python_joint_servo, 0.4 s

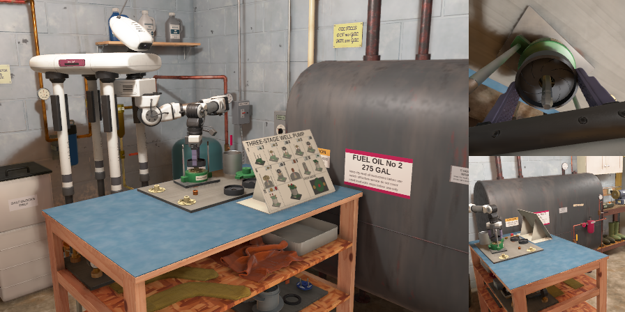R joints -35 95 85 134 83 90 71, 534 -183 113, 0 0 -100, 18 -98 0, 83. Torso joints 674. Base. Camera 1122 -1962 542, -22 95 -21, 97 22 -1
arm.servo_j([-0.617, 1.663, 1.480, 2.332, 1.440, 1.570, 1.243])
arm.gripper.move(0.083)
torso.move(0.674)
base.move(0.000, 0.000, 0.000)

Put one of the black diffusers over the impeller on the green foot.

arm.servo_j([-0.617, 1.646, 1.521, 2.337, 1.481, 1.551, 1.241])
arm.gripper.move(0.079)
